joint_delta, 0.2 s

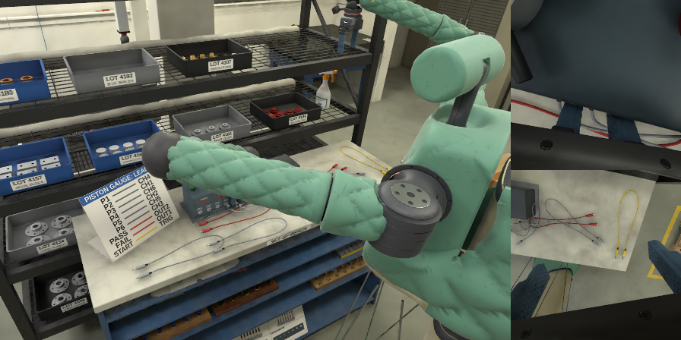R joints 159 76 -135 105 -70 108 -154, 601 -590 551, 0 0 -100, 0 -100 0, 110. L joints 96 22 -121 107 -104 65 -114, 712 -5 45, 17 8 -98, -38 -92 -14, 23. Torso joints 788. Camera -21 901 957, 49 -68 -55, -80 -60 3

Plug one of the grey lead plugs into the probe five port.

R503502501503500502502500 L500502499504495498503499
